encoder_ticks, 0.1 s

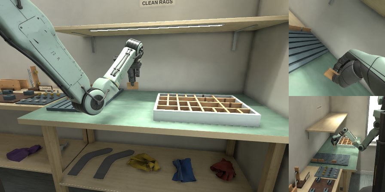R joints -33 25 106 27 -92 -29, 521 424 113, 7 15 -99, 29 94 16, 4, tips 19 44 148, 30 67 150, 8 68 149, -13 45 71. Torso joints 560. Base. Camera 255 -464 295, 35 89 -28, 93 -37 -2
1669,2336,3258,2352,1000,1715,4,19,44,148,30,67,150,8,68,149,-13,45,71,560,0,0,2048

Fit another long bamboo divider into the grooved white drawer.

1707,2340,3252,2282,1028,1777,0,21,59,143,30,60,147,7,61,146,-14,46,71,560,0,0,2048
